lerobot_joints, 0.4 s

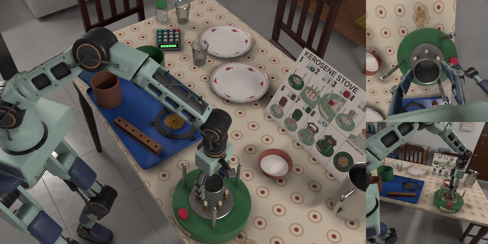R joints -23 50 -23 74 21 59 20, 629 101 918, 0 1 -100, -40 -92 -1, 86. Torso joints 368. Base. Camera 803 -515 1958, -26 60 -76, 93 38 -2
{"j1.pos": -22.6, "j2.pos": 50.5, "j3.pos": -22.6, "j4.pos": 73.9, "j5.pos": 20.8, "j6.pos": 59.5, "j7.pos": 20.2, "grip.pos": 63, "t1.pos": 368.4, "forward.pos": 0.0, "left.pos": 0.0, "turn_left.pos": 0.0}

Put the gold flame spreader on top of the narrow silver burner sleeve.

{"j1.pos": -23.1, "j2.pos": 46.6, "j3.pos": -23.0, "j4.pos": 73.1, "j5.pos": 19.1, "j6.pos": 63.8, "j7.pos": 20.1, "grip.pos": 63, "t1.pos": 368.5, "forward.pos": -0.1, "left.pos": 0.2, "turn_left.pos": 0.0}
